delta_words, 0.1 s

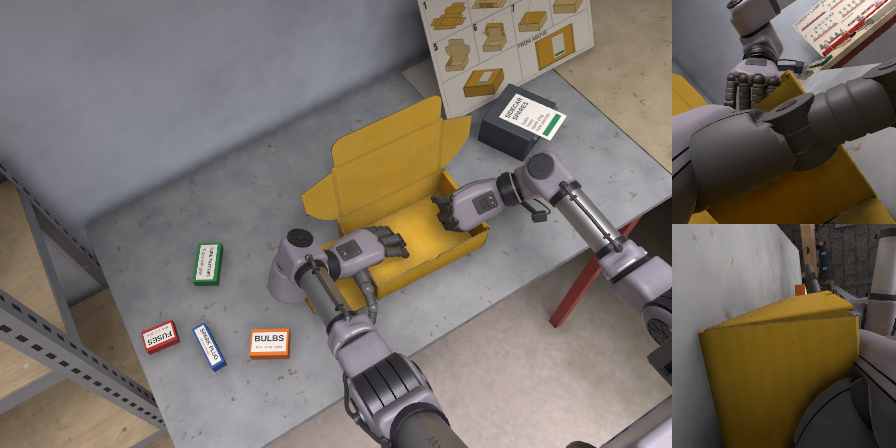R 129 1005 591, -59 69 42, -70 -17 -69, 25, tips 15 -10 122, 20 34 109, 5 25 101, -9 20 95, -29 51 107. L 13 1032 501, 40 88 25, -78 47 -42, 83, tips 117 9 31, 24 -91 126, 5 -88 125, -14 -84 122, -37 -92 108. Base. Camera 1028, -7 86 50, 100 8 0

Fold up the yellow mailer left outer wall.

R right 2 down 12 near 4 tipaway 1 tipleft 3 close 1t500501500i500500500m500501500r500495492l500500501 L right 8 down 10 near 10 tipnear 2 cw 1 tipright 3 close 5t501495491i500500500m500500499r500500500l499500500 B500500500
